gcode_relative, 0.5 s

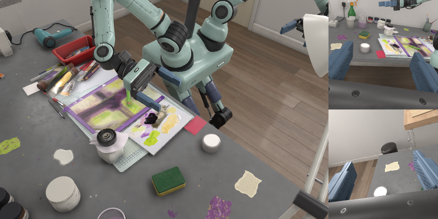R 222 -483 281, 95 24 -20, 20 -96 -18, 94. L 317 81 275, -18 -98 -7, -98 18 0, 94. Camera 613 -851 778, -51 47 -72, 68 73 -1

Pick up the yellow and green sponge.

T1 G91 G1 X23.0 Y-20.5 Z-14.7 A3.4 B9.9 C-16.8 S94.0
